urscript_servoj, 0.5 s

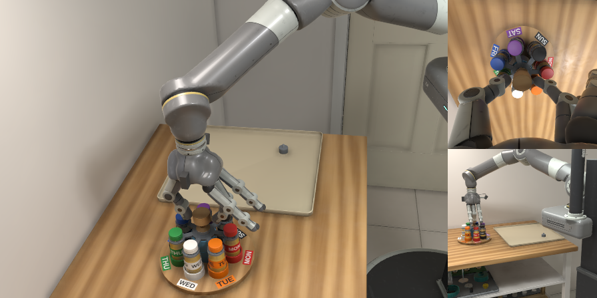R joints -6 64 29 57 -51 78 -152, 739 248 143, 0 0 -100, -96 29 0, 45, tips 0 -35 176, 30 125 157, 0 33 178, -30 124 158. Torso joints 882. Camera 649 1055 864, 3 -82 -57, -100 2 -8
servoj([-0.1129, 1.1117, 0.5148, 0.9879, -0.8900, 1.3648, -2.6568])
rq_move(180)
set_thumb([0.000, -0.035, 0.176])
set_index([0.030, 0.125, 0.157])
set_middle([0.000, 0.033, 0.178])
set_ring([-0.030, 0.124, 0.158])
set_torso([0.882])

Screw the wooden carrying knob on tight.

servoj([-0.1132, 1.1118, 0.5142, 0.9879, -0.8895, 1.3645, -2.6541])
rq_move(220)
set_thumb([0.000, -0.024, 0.174])
set_index([0.030, 0.120, 0.161])
set_middle([0.000, 0.018, 0.175])
set_ring([-0.030, 0.121, 0.160])
